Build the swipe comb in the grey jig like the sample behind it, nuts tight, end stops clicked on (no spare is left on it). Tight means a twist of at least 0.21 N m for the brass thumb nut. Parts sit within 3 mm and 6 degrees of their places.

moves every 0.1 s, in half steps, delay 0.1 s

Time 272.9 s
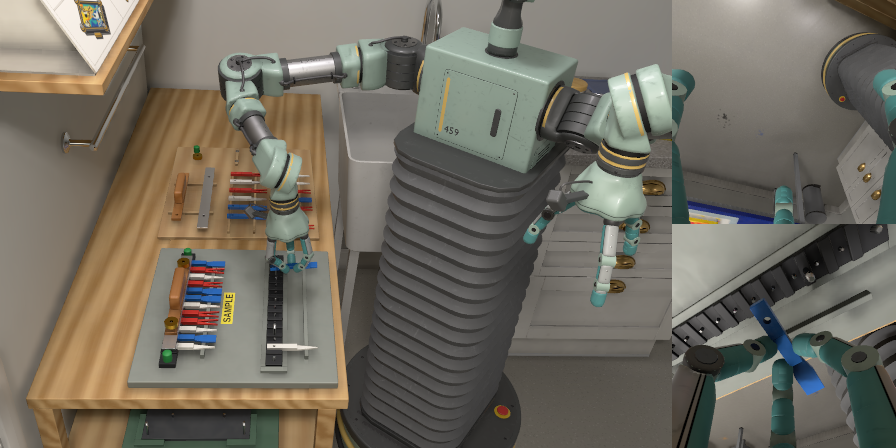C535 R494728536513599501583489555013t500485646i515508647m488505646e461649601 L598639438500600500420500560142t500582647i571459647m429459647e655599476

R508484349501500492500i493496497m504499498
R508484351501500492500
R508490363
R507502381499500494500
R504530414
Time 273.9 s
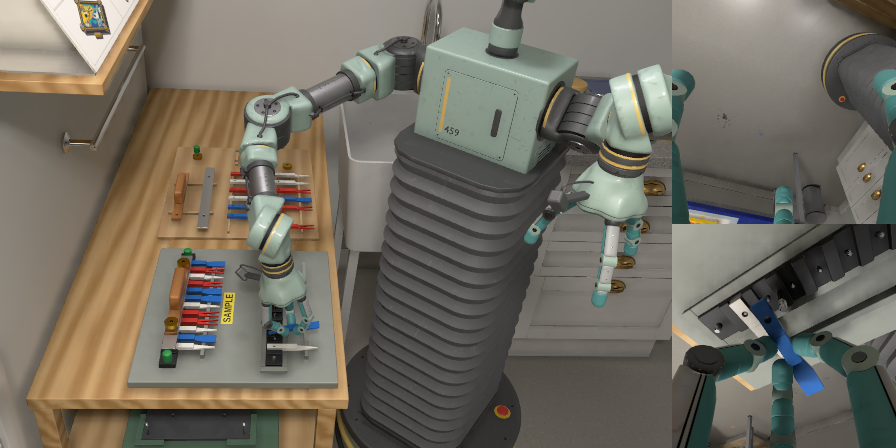C535 R496736498519598502582483555013t500485646i515508647m488505645e479657565 L599639438500600500420500560142t500582647i571459647m429459647e656599476

hold
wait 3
R499498504
hold
R497498507
hold
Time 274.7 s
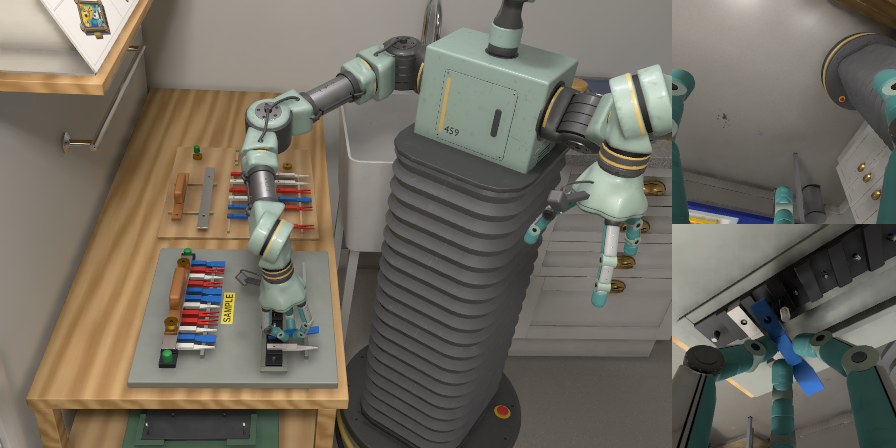C535 R496738498519598501582483555013t500485646i515508647m488505645e479659565 L599639438500600500420500560142t500582647i571459647m429459647e656599476

hold
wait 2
R499500504504500501500
R498500502509498505500
R500502502513496506500
R500502502515496506500
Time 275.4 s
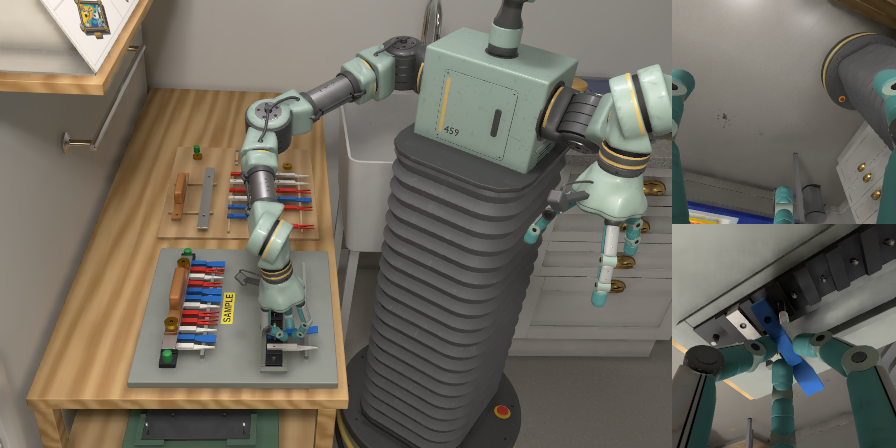C535 R495739498518598503582483555013t500485646i515508647m488505645e479659564 L598639438500600500420500560142t500582647i571459647m429459647e656599476

R502502502
R501504504
R501504504
R499506506m505500499
R501506504
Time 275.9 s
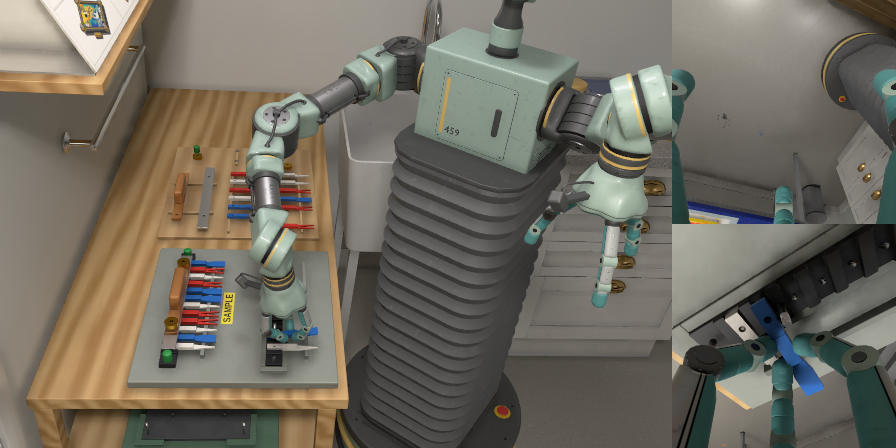C535 R495740498516598510581481555013t500486646i515508647m488505645e483658560 L599639438500600500420500560142t500582647i571459647m429459647e656599476

R501506504
hold
hold
hold
hold
